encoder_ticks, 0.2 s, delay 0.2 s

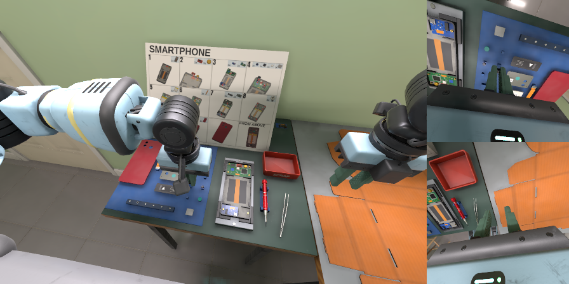R joints 149 55 -111 123 -78 82 66, 436 -242 118, 0 0 -100, -1 -100 0, 30. L joints 122 33 -94 119 87 -87 86, 427 106 39, 0 0 -100, 1 100 0, 6. Torso joints 306. Base. Head 9 49. Camera 222 12 441, 65 10 -75, 15 -99 0
3744,2670,786,3450,1162,2984,2798,30,3439,2425,980,3402,3034,1063,3022,6,306,0,0,2048,2147,2601

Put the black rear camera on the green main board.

3740,2669,783,3450,1158,2980,2799,30,3441,2304,986,3246,3051,1061,2983,4,309,0,0,2048,2148,2601
